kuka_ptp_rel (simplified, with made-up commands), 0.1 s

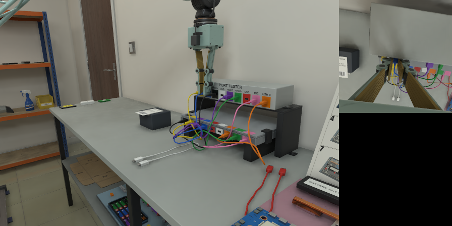R joints 15 45 69 0 68 -15, 928 -242 198, -2 0 -100, 1 -100 0, 15. Torso joints 22. Camera 268 -917 343, 56 79 -25, 81 -59 -4

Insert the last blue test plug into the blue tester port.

PTP_REL {A1 0.07, A2 -0.59, A3 1.10, A4 0.01, A5 -0.56, A6 -0.08}
GRIP(7.9)
